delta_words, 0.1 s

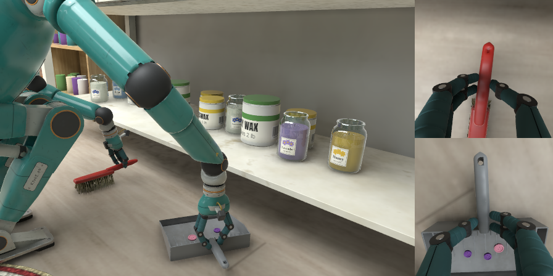R 28 568 778, 2 100 -7, -96 0 -30, 19, tips 0 -19 146, 12 18 147, -12 17 147. L -358 554 1287, 19 96 23, 72 2 -69, 16, tips 0 17 145, 12 -16 146, -12 -17 146. Camera 628, 1 32 95, 100 -2 0

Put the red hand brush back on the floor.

R down 1 open 6t500496500i500503500m500503500 L down 2 tipaway 0 close 15t500482492i500512495m500514496
